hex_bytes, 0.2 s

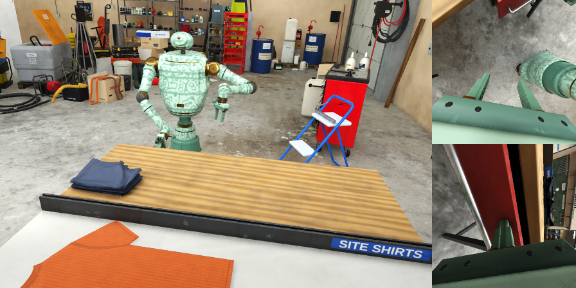R -367 938 1970, -14 45 -88, -7 -89 -45, 0. L 46 733 2104, -13 98 -11, -60 1 80, 60. Base. Camera 1697, 1 40 92, 100 -3 0

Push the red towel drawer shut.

7F08608C37D18007F5FFA800800800800800800743800800800
